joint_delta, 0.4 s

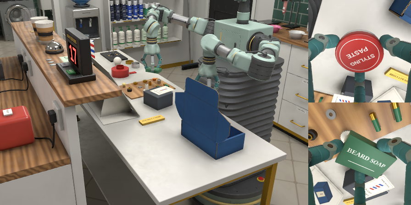R joints 113 54 -110 118 -110 99 86, 430 -269 921, 0 1 -100, -57 82 0, 56, tips 0 -35 146, 31 18 146, -31 19 146. L joints 92 43 -82 131 -122 118 108, 369 170 920, 0 0 -100, 50 86 0, 66, tips 0 41 146, 35 -21 147, -37 -21 146. Torso joints 283. Base. Camera 1278 1304 1531, -44 -80 -42, -88 48 0

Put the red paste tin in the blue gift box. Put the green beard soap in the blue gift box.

R500501500500500500499485t500507498i487495497m513496496 L500499500500500500500485t500492499i489507498m512507498 B501625498
